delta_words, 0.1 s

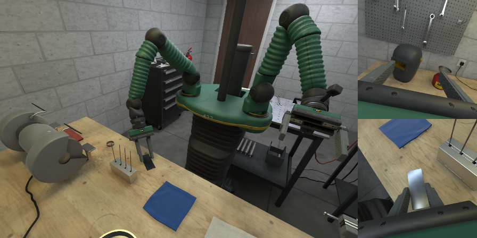R -124 561 567, 28 82 -50, -88 0 -48, 39. L 337 243 313, -57 15 -81, -82 -1 57, 110. Base. Camera 579, 3 51 86, 100 -5 0

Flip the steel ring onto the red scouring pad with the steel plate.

R up 12 away 2 cw 2 close 9 L right 0 B500500500
